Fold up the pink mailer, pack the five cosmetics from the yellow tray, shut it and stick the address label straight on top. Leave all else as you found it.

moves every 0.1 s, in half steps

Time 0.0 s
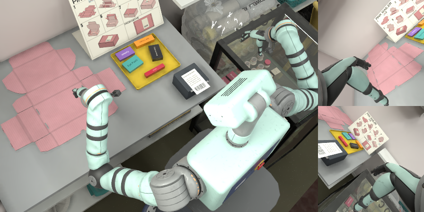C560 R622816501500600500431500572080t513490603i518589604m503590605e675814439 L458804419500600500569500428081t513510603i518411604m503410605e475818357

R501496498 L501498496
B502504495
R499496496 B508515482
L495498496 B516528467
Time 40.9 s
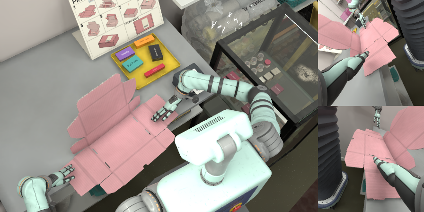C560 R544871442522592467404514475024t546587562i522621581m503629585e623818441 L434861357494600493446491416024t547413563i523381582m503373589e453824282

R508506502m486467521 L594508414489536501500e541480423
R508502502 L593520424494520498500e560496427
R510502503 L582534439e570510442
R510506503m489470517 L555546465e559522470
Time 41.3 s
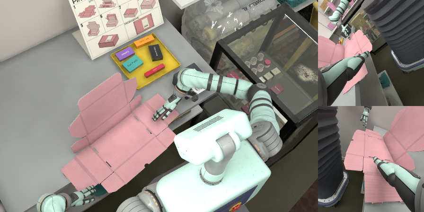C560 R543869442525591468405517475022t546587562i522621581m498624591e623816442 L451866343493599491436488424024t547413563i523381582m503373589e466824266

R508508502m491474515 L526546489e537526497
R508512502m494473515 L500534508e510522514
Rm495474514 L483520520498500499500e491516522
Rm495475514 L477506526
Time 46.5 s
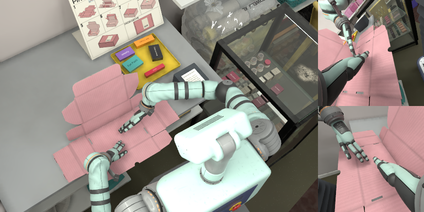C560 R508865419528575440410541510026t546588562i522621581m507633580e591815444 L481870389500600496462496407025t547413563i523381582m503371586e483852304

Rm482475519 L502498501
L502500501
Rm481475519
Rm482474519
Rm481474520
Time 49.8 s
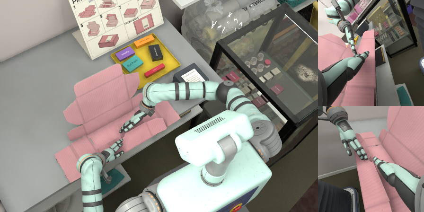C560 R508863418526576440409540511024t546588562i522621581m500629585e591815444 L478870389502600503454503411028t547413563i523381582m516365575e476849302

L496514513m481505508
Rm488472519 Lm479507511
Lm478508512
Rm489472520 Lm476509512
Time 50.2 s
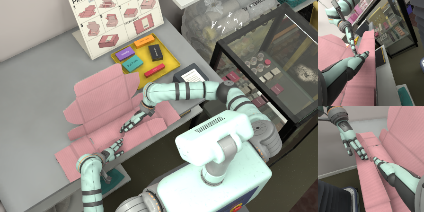C560 R508864418526576440409540511025t546588562i522621581m500629585e591815444 L478870390502600504454505411028t547413563i523381582m516365576e477849302

Rm489471520 L498512508489492503500m475509512
Rm490471520 Lm475510512
Lm474511513
Rm491471521 L493520510486490498500m473512513
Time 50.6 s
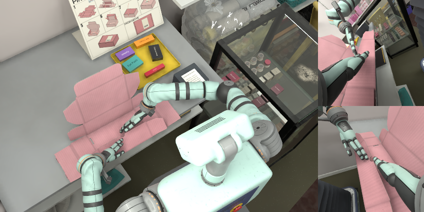C560 R508864418526576440409540511025t546588562i522621581m501630584e591815444 L478870390502600505454505412027t547413563i523381582m514366577e477850302

Rm491470521 L493528510483490495500m473511511
Rm492470521 L495532509480490492500m471514514
L495532509480488492500m471515515
L495528511m471520519
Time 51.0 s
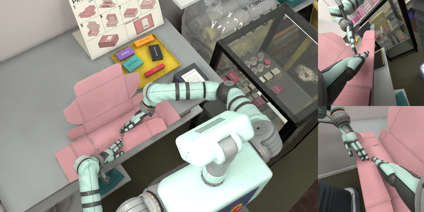C560 R509864418526576440409540511025t546588562i522621581m501630584e591815444 L478872390511599504455508411029t547413563i523380581m514363573e477850302

Rm493470521 L495524511480490502500i500499500m469522521
Rm493469521 Li499499500m468524522
Rm494469521 Lm467524522
Lm466526523
Rm494469521 Lm466528524
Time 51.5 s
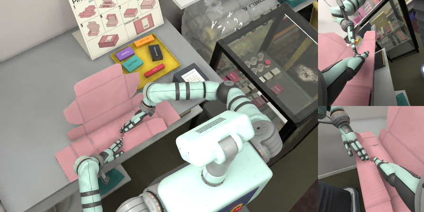C560 R508864419526576440409540512024t546588562i522621581m502629585e591814444 L478872390511599505455509411029t547413563i523379581m514364574e477850302

Lm466529525
L496512505481492509500m466530526
Rm493470520 L500496500484494512500i499500500m467531526e493500510
L509480484488498513500m468528522
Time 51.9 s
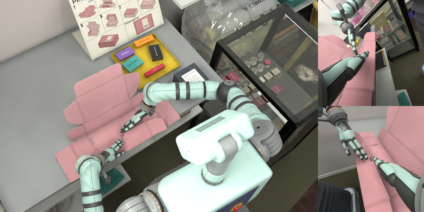C560 R509864419526576440409540512024t546588562i522621581m505628586e591815444 L480869390508600506454509412026t547413563i522379581m506370584e478850302

L517468465495500511500m472530520
Rm490471520 L527478441501504503500m481527515
L538498424506508495500m494517509e547490422
L538512432506508494500i501500500m497506503
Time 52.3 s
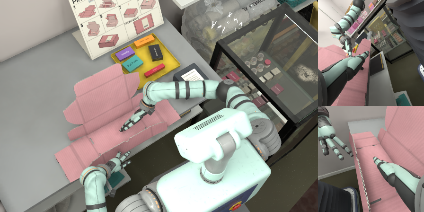C560 R508864420525576440409540512023t546588562i522621581m506626589e592814444 L486866377507599511449513415013t547413563i522379581m487397603e483848289

Rm488474517 L530516451504506495500m504488494
Rm488474517 L517512474m512479487
Rm488474517 L507504492500500500500m513481488
Rm488475517 L503500499500500500500m510488491
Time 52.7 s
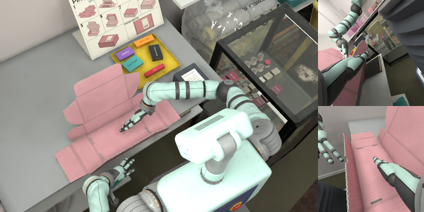C560 R508864420525576440409540512023t546588562i522621581m506627588e591814444 L489868373509599513448515416022t547413563i523379581m498377592e489847282

Rm487475516 Lm507492493
Rm487476516 Lm505495495
hold
Rm486477515 L500500500
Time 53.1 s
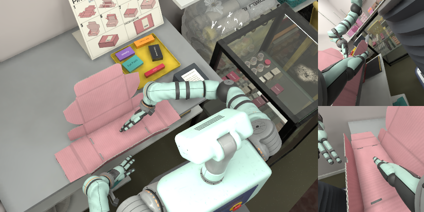C560 R508864420525576440409540512023t546588562i522621581m505627588e592814444 L489868372509599512448515416025t546413563i523379581m503372586e489847282

L498500499
Rm486478515
Rm486478515
Rm486479515
Rm485479514
L490494491494502498500
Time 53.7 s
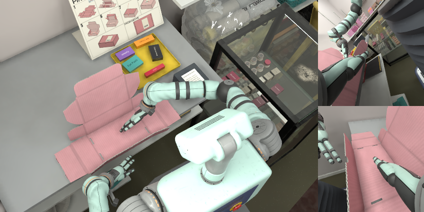C560 R508864419526576440409540511024t546588562i522621581m505627587e592815444 L489868372509599512448515416025t546413563i523379581m504371586e489847282

Rm485479514 L467484471484504497500e444480491
Rm485479514 L443476453471504497500e407458488
L426470441459506496500e376430487
Rm485480514 L417470445447506496500e356406506
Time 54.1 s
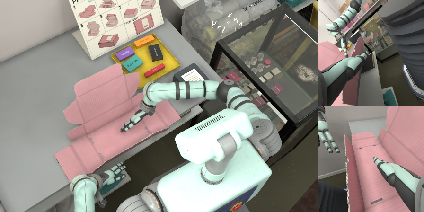C560 R508864419526576440409540511024t546588562i522621581m504628587e592815444 L478864362511599492445500417025t547413563i523379581m504371586e470837279

Rm485480514 L415472463432504498500e346388544
L417474485427500500500e361390576
L419476504437498501500e398410586
L429476526458498502500e434440584
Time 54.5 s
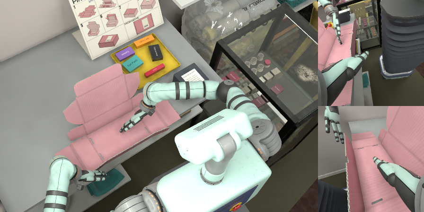C560 R508864419526576440409540511024t546588562i522621581m504628587e592815444 L460858356512583446443461428025t547413563i523379581m504371586e442816292

L442476551480498502500e463472579
L464480570
Rm485481514 L490484579
L514492578
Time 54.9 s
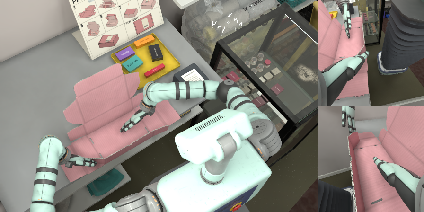C560 R508864419526576440409540511024t546588562i522621581m503628587e592815444 L452854369512578438444454431025t547413563i523379581m504372587e436812310

L534506571m499498498
Rm485482513 L547516558e516532555
L552522541e521536540
Rm485483512 L551522524m500501500e520530523
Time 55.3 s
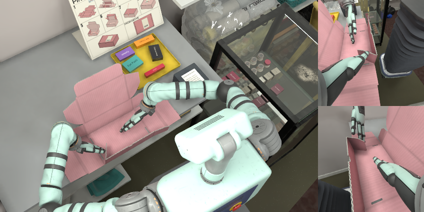C560 R508864419526576440409540511024t546588562i522621581m504628587e592815444 L461858382511578438444453431025t547413563i522380582m503370585e439818322

L546514508i500499498e514522509
L534508500
Rm485483512 L520504498
Rm485483512 L501496498
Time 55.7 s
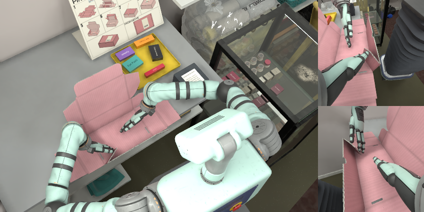C560 R509864419526576440409540511024t546588562i522621581m504628587e592815444 L468860383511578439445454431025t546413563i522379581m503372585e441821323

L473486498t500499499i500500501
Rm485484512 L445474489500502500500i501500501m500500501
L418464475
L402468465511510505500e483468461
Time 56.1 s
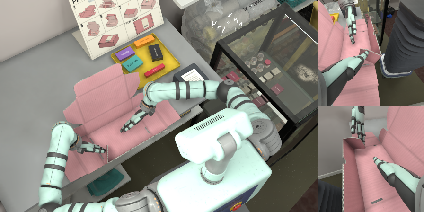C560 R509864419526576440409540511024t546588562i522621581m504628586e592815444 L457855380511578439444454431025t547412562i523379581m503371586e437815320

Rm485484512 L394482465527528513500t501501500e498496451
L390498470542542519500
L390504476550550522500t500500501m500500499
Rm485484511 L400510498543546522500
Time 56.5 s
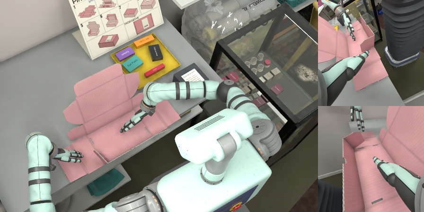C560 R509864419526576440409540511024t546588562i522621581m504628586e592815444 L432854375487593465430467437025t547413562i523379581m503372586e439817309

L420518536527528515500e520536538
L447518550512512508500e511524558
L477508533
L496500511501502504500
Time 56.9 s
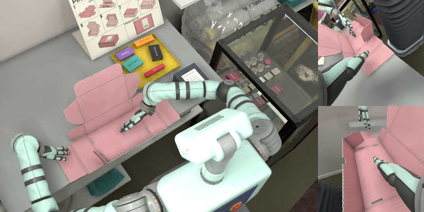C560 R509864419526576440409540511024t546588562i522621581m504628586e592815444 L419857382478595480424470442025t547413563i523379581m503372585e441822316

Rm485485511 L502498501m500500501
Rm484485511
L490504518
L470516558
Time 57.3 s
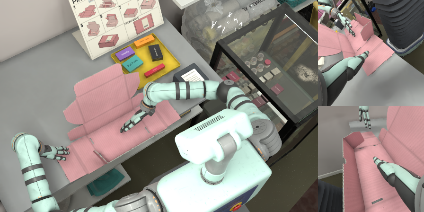C560 R509864419526576440409540511024t546588562i522621581m504628586e592815444 L419858383477595480424469442025t547413563i523379581m503371586e441822318

Rm485485512 L455524584
Rm485483513 L452524594m500500499
Rm485484513 L466520590
L491516577
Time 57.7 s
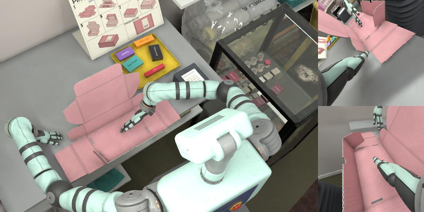C560 R509864419526576440409540511024t546588562i522621581m504628587e592815444 L409863402478595479424470442025t547413563i523379581m503372586e443817343

Rm484485511 L520506557
L555496532
Rm484486511 L568486498
L553482458502496501500m500500501
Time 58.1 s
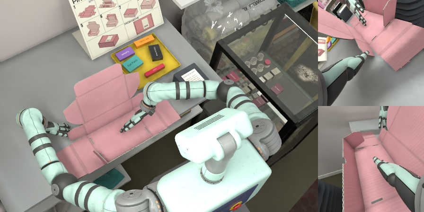C560 R509864419526576440409540511024t546588562i522621581m504628586e592815444 L419863409476595480424469442025t547413563i523379581m503372585e446820345

Rm484486511 L542480433501492498500e494536417
Rm484483512 L548480433499488497500i500502502e496528417
Rm485483513 L560480447499484497500e499520429
Rm485483512 L573484466499482497500
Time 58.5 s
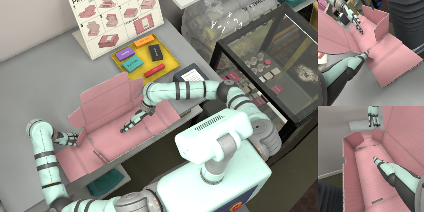C560 R509864419526576440409540511024t546588562i522621581m504629586e592815444 L428859397477595479429469437024t547413563i522381583m503371586e445826327

Rm484485511 L581492483499482497500i501499499
Rm484485510 L580508498499484497500m500500499
Rm484486510 L572518510499484497500i502497496
Rm484486510 L561522521499486497500i501499498m502498498e526528512
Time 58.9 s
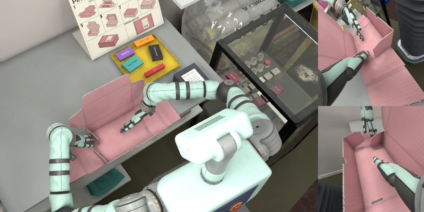C560 R509864419526576440409540511024t546588562i522621581m504629586e592815444 L447860395481595475439469427023t547413563i522380583m503374588e448830322

L546520527501488498500i500499499m502499499e527526521
L531514528500490500500m501499499
L518508524500494500500m500498498
L508504515
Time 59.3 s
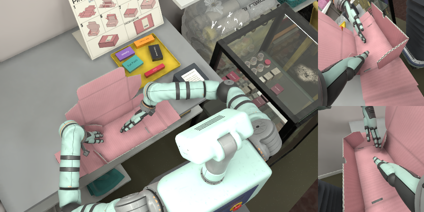C560 R509864419526576440409540511024t546588562i522621581m504629586e592815444 L455863400483595474445469423024t547413563i523379581m505373587e452834326

L494494498
Rm484486510 L476480476500508500500i500500499m499498498
L450470459500514500500
L423466451501518498500i500500499e469470465
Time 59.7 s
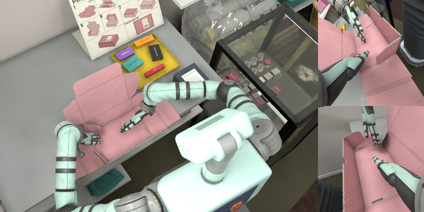C560 R509864419526576440409540511024t546588562i522621581m504629585e592815444 L449860396481595475441469425026t547413563i522380581m504370584e448831323

L406478452501508498500m499501500e477476468
L401504463500486500500m500501501e491490474
Rm484485511 L408522474500472500500m500501501e500500485
L422526480500470500500i500500501e502504492
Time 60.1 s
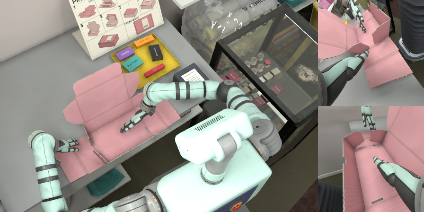C560 R509864419526576440409540511024t546588562i522621581m504629586e592815444 L429860388485596475445471422025t547413563i522380581m504370585e446828317

L445518487499476502500m500501501
Rm484485511 L474508496
hold
hold
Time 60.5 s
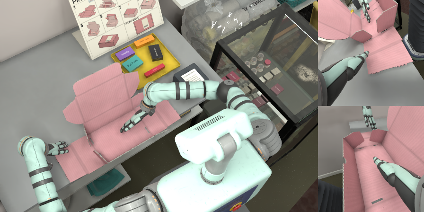C560 R509864419526576440409540511024t546588562i522621581m504628586e592815444 L422863386487595473454470416025t547413563i522379582m504371586e446828317

Rm484485512
hold
hold
Rm484486511 L499498502
hold
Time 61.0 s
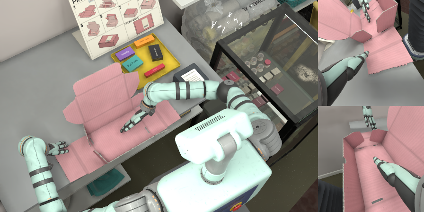C560 R509864419526576440409540511024t546588562i522621581m504629586e592815444 L422863386487595473454470416025t547413563i522380582m504371586e446829317

Rm484487510
Rm484485511
hold
L500500500
Rm483487510 L501510503
R508514496 L503524503497498501500
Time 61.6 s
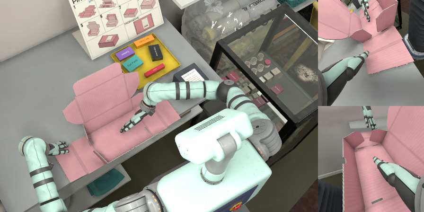C560 R509864419526576440409540511024t546588562i522621581m504629586e592815444 L422864386487595473454470416025t547413563i522380582m504371586e446829317

R508512496m483487509 L508528496495498503500
R508510496m484487509 L514524490
R511510491 L518512483
R517510486m485486510 L520504475
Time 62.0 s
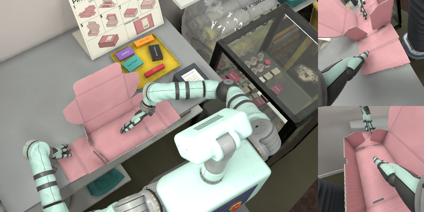C560 R509863418527575440409541510025t546588562i522621581m501630584e592814444 L425869384486595472455469416026t547413563i522379582m501369582e448831315

R517510486 L515502478m503502503
R514512490 L509498486
L504482489i500499499m504504505
L502466486500502500500i500500499m505505506e491488489
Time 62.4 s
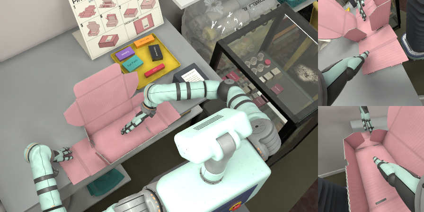C560 R510863417528575440410541510025t546588562i522621581m499631583e593814444 L426866381486595472455468416025t547413563i522379581m503371585e448831310

Rm489483514 L518466455508500496500e505496449
R509514497m490483514 L540474418513496491500m501500500e528506402
R509516497 L554488393520492489500i500500501m499499498e557516377
R507518498m491483515 L563504384525490487500e591524369
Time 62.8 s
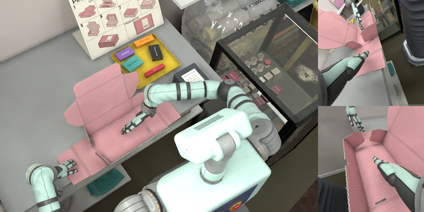C560 R510863417527575440409541511025t546588562i522621581m500631583e593814444 L435863362492598484457483411025t547413563i522379581m505372586e455832291

R507518498 L565524386527482487500i500500501e628534383
R507518498m492482515 L562542396527476487500e659538407
R507518498m492481516 L551556411524476489500i500499498e657532440
Rm493481516 L537562428519480491500e633524470
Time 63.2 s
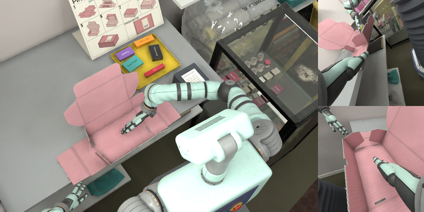C560 R510864417526576440409540511025t546588562i522621581m502630584e593815444 L448872342501600505472505404025t547413563i522379582m504372585e487840271

L517556457510488495500e581518494
L501546484i500499499
Rm492480516 L497526497500498500500
Rm492480516
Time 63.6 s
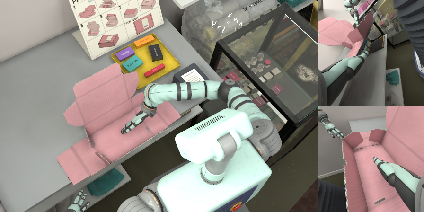C560 R510864418526576440409540512025t546588562i522621581m503630585e593815444 L449881338502600508476509403025t547413563i522380582m504372585e498843272

Rm492480516 Li500498498
hold
L499498502
L494498513
Rm492480516 L490498526500498500500
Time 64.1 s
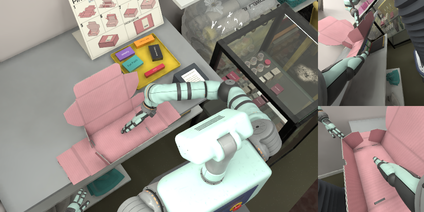C560 R510864418526576440409540512025t546588562i522621581m503629585e593815444 L448881340502600508476508403025t547413563i522379581m504372585e498843272

L488498538500496500500
L486494544500494500500
Rm492480517 L491478535e479506521
L497458524e477498506
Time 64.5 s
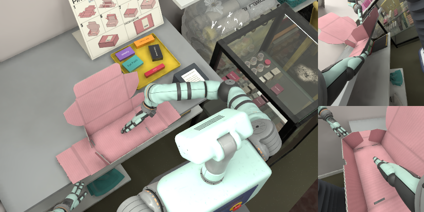C560 R510864418526576440409540512025t546588562i522621581m504629585e593815444 L446878347502600508479508403024t547413563i522379581m506374587e493845277

L501434525503502499500m498498499e464488495
Rm492480517 L504416533505506497500m497497498e448482492
Rm491481516 L519412541504508499500m496497497e447480496
L537414551503508499500m496498498e448484505
